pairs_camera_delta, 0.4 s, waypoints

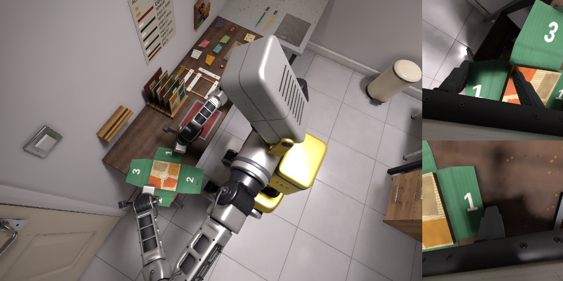R -170 29 1018, -41 30 86, 14 -92 38, 0. L -271 240 928, -20 7 98, 15 -98 10, 76. Base. Camera 981, 7 -37 -93

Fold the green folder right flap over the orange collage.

R: position x=+0 y=+4 z=-19 | L: position x=+0 y=+1 z=+2 rotation rx=-0.4 ry=+0.1 rz=+0.0 | base forward=+0 left=+0 turn_left=+0.0
